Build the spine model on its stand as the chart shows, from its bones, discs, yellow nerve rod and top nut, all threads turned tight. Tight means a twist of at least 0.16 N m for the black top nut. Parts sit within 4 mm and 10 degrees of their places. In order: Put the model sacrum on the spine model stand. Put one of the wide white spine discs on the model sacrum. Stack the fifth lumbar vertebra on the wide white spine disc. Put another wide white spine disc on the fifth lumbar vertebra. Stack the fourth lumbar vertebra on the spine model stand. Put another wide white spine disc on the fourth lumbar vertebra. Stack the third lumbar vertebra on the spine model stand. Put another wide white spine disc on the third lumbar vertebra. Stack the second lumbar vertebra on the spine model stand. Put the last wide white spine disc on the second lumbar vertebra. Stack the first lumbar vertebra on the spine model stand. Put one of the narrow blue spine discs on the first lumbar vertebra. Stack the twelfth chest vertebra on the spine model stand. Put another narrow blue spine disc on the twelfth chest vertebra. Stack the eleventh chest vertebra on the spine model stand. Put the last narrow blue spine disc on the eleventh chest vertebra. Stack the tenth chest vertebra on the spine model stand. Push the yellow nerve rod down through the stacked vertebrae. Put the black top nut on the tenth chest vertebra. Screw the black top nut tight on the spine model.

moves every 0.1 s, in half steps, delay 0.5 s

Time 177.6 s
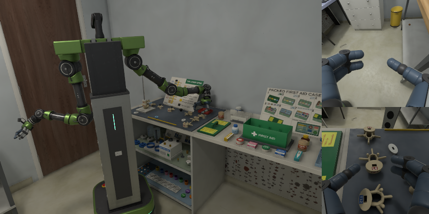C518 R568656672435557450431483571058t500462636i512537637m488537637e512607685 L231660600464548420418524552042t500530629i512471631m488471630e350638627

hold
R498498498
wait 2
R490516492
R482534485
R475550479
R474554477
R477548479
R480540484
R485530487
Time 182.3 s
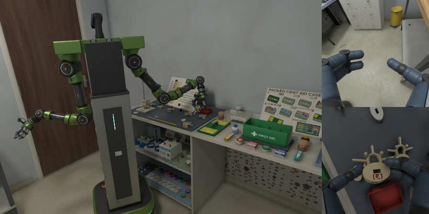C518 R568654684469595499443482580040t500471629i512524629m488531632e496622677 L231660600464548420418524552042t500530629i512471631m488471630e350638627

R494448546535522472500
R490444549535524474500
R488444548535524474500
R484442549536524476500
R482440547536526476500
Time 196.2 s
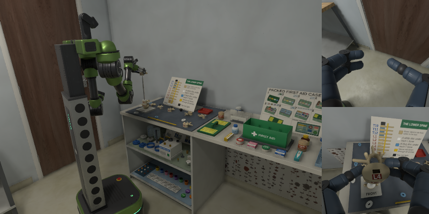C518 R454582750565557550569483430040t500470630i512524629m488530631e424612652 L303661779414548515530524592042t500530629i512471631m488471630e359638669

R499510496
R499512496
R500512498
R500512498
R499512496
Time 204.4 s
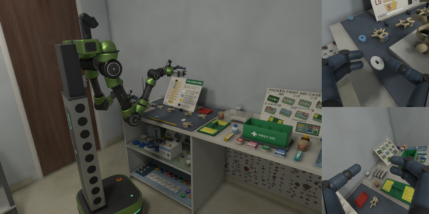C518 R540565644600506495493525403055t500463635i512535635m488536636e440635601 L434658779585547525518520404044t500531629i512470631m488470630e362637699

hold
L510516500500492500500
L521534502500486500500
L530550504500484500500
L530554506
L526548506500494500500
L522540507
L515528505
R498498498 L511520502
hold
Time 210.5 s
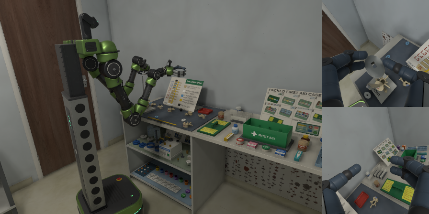C518 R540565644600506495493525403055t500463635i512535635m488536636e440635601 L456585761482557581597523505029t500522630i512478630m488474630e406623697

L498502498
hold
hold
hold
L498504500500496498500
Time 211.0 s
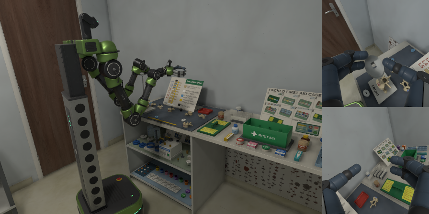C518 R540565643600506495493525403055t500463635i512535635m488536636e440635601 L452584751470547583595520523028t500522629i512479630m488474630e404626690

L498508500498492498500
L498508500
L498508500
L498508500500498500500
L498510498
L498512498
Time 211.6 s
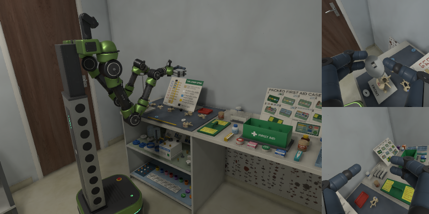C518 R540565644600506495493525403055t500463635i512535635m488536636e440635601 L452585751469547583595520524029t500522630i512478630m488474630e404626690

L498514498
L498514500
L498514500
L498512500
L498512498
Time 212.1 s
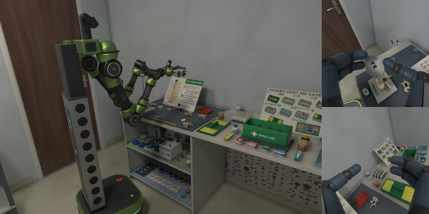C518 R540565644600506495493525403055t500463635i512535635m488536636e440635601 L452587751467548581594520527029t500522630i512478630m488474630e404626690

L498512498
L498510498
hold
hold
hold
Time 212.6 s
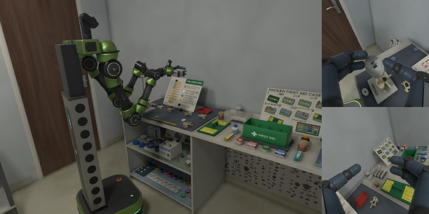C518 R540565644600506495493525403055t500463635i512535635m488536636e440635601 L452590751467548581594520527029t500522630i512478630m488474630e401627689

hold
L498512498
L498528498
L498548498
L498562498
L498572498
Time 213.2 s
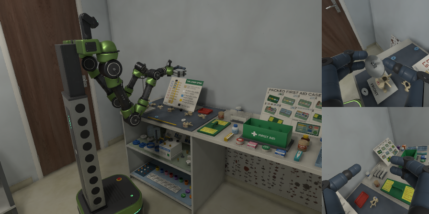C518 R540565644600506495493525403055t500463635i512535635m488536636e440635601 L452592751467548581594520527029t500523630i512478630m488474630e400628689

L498576498
L498580498
L498580498
L498580500
L498580500
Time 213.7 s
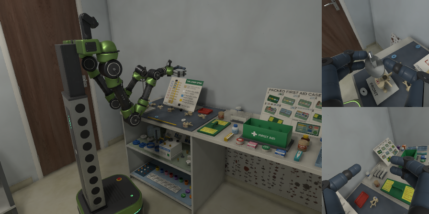C518 R540565644600506495493525403055t500463635i512535635m488536636e440635601 L452599751467548581594520527029t500523630i512478630m488474631e395630688

L498580498
L498580498
L498574498
L498564498
L498552498
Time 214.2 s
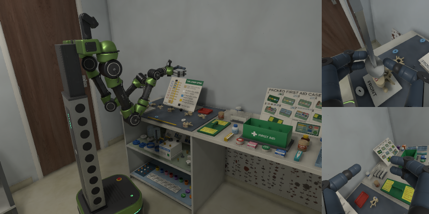C518 R540565644600506495493525403055t500463635i512535635m488536636e440635601 L452617751467548581594520527029t500523630i512478630m488474631e385635686

L498540498
L498526498
L498518498
hold
hold
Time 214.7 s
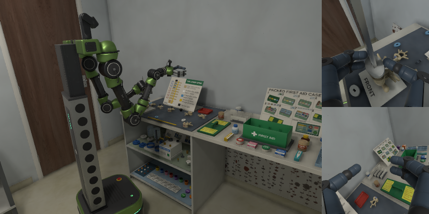C518 R540565644600506495493525403055t500463635i512535635m488536636e440635601 L452631751467548581594520527029t500523630i512478630m488474631e377637684

hold
R496520499497494503500t500499501i500501501m500501501 Lm500503499
R495544497489488507500 L498500500t500499500m500501500
R494572493482480512500 Lt500501500i500499500m500499500
R492590490477474515500 L498498498t500503500i500498500m500498500
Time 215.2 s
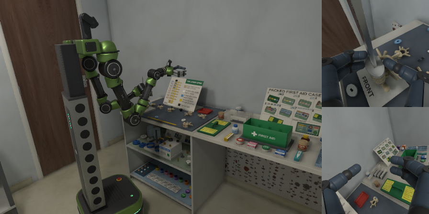C518 R540565644600506495493525403055t500463635i512535635m488536636e440635601 L452637751467548581594520527029t500523630i512478630m488474631e375637683

R492604490475470518500 L501494494t500504500i500496500m500497500
R490610490473468518500 L503484485t500505500i500495500m500495500
R490612490473468518500 L500468465500498500500t500506500i500494501m500496500
R489614488475466518500 L490456447500494500500m500499500
R489616488477466517500 L457462444498488500500m500501500
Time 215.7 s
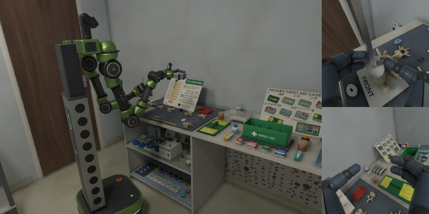C518 R540573643599511502500519402057t500462636i512536636m488537637e437636598 L452638751467548581594520527031t500523630i512478630m488473631e375637683

R488620484477464515500 L418476455498482500500t500501499
R488620484479464515500 L387494472496476501500i500499500
R488622482479462515500 L374504485496474501500
R487620480479462515500 L370510496496472501500
R487618476477464515500 L371514502497470503500
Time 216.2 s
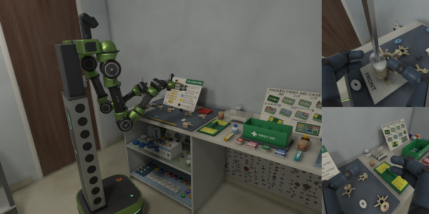C518 R538594642595524519519503402057t500462636i512536636m488537637e428638591 L452634747466548581594520528043t500530630i512472630m488469631e376637683

R486612474476464513500 L374520512497468505500
R484610475478464513500 L375524520495468507500
R485612477479462515500 L378532533496466509500
R488612482481464515500 L385540544494466511500
R494602491486472511500 L394548556493464514500
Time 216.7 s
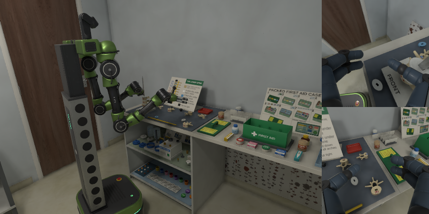C518 R536623639583540539547490412057t500462636i512536636m488537637e422639588 L428632741453550573588521543044t500531629i512470631m488470631e364639680

R502586500490482508500 L399554563493466514500
R503556503495490505500 L402556567493468514500
L402556567490468512500
L397554564490468510500
R498500500 L394550558492470508500
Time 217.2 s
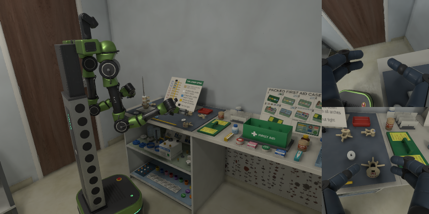C518 R533647634566554552569484429057t500462636i512536636m488537637e425638587 L403638747434549558574527561044t500531629i512470631m488470631e351639677

L386546548493470506500
L381540537493470506500
L377530525495470503500
L372524516497470503500
L371518508498470502500
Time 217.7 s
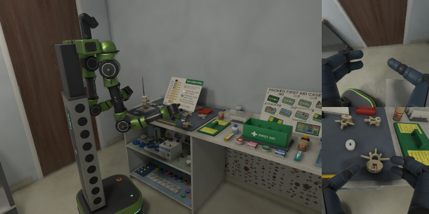C518 R533656635561557555574484434057t500462636i512536636m488537637e427638587 L382650760418545536554538575044t500531629i512470631m488470631e351638675

L369514500500470502500
L368512497502472502500
L372512494502472502500
L384512495500476500500
L403512495500480500500
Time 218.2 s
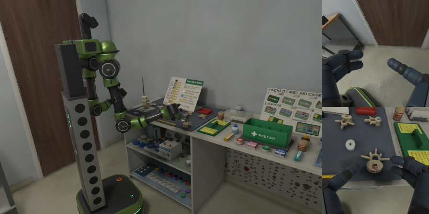C518 R533656635561557555574484434057t500462636i512536636m488537637e428638587 L356657766411544515535543583044t500531629i512470631m488470631e352638672

L436508498
L467504499
hold
hold
L498500498
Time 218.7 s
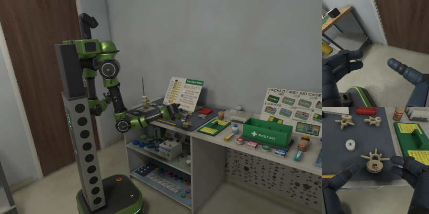C518 R533656635561557555574484434057t500462636i512536636m488537637e428638587 L330660765410543497517543589044t500531629i512470631m488470631e354638669

hold
R503508503
R510524510
R518540518
R523550521498502500500
R521552520
R518546516
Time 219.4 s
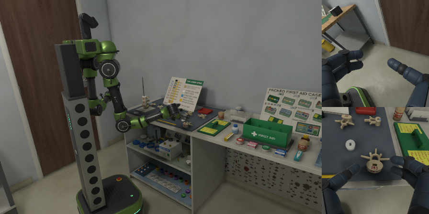C518 R533656635561557555574484434057t500462636i512536636m488537637e428638587 L325661765410543494514543589044t500531629i512470631m488470631e355638669

R513536513
R510524508
R505514505
hold
hold
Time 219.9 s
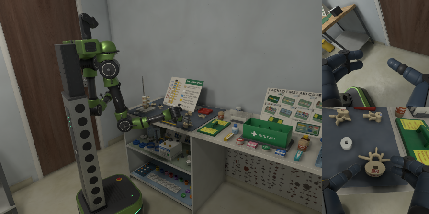C518 R537663638561557554573484434057t500462636i512536636m488537637e430638588 L325661765410543494514543589044t500531629i512470631m488470631e355638669

hold
Rt500504494i500496494m500496494
Rt500512494i500488494m500488494
Rt500509496i500494497m500493497
Rt500501500i500499500m500499500
